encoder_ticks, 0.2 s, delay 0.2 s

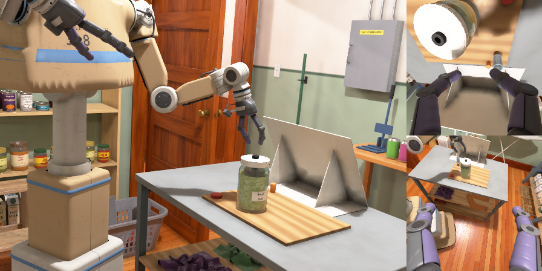R joints 55 73 -23 126 -69 27 166, 353 -233 498, 27 75 -60, 96 -26 10, 126, tips 0 -74 146, 0 74 147. L joints 18 2 27 103 -36 -102 -20, 430 421 221, 29 17 -94, -87 46 -18, 47, tips 0 34 146, 0 -29 145. Torso joints 741. Base. Camera 982 -933 530, -48 86 -20, 87 50 7
2675,2873,1786,3485,1260,2350,3931,126,0,-74,146,0,74,147,2253,2071,2355,3220,1643,883,1816,47,0,34,146,0,-29,145,741,0,0,2048

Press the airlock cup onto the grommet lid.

2675,2872,1785,3485,1260,2349,3931,126,0,-74,146,0,74,147,2125,2127,2302,3269,1836,1027,2211,51,0,34,146,0,-33,146,741,0,0,2048
